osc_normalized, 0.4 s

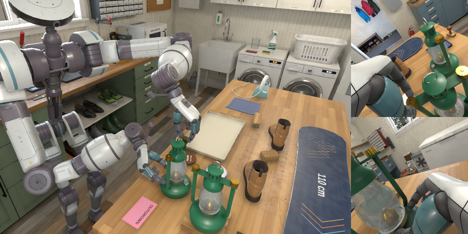R 697 99 54, 81 32 -49, 36 -93 0, 32, tips 28 22 153, 26 94 155, 9 54 91. L 725 186 229, 0 1 -100, -98 -21 0, 8, tips 18 -38 153, 26 -76 155, 9 -55 87. Base. Camera 1193 -442 772, -56 66 -50, 75 66 4

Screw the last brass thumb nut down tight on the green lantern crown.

[0.000, 0.000, 0.000, 0.000, 0.000, 0.000, 0.45, 0.000, 0.000, 0.000, 0.000, 0.000, 0.000, 0.000, 0.000, 0.000, 0.000, 0.000, 0.000, 0.000, 0.000, 0.000, 1.00, -0.022, -0.026, 0.004, 0.031, 0.024, 0.005, 0.000, 0.000, 0.000, 0.000, 0.000, 0.000]
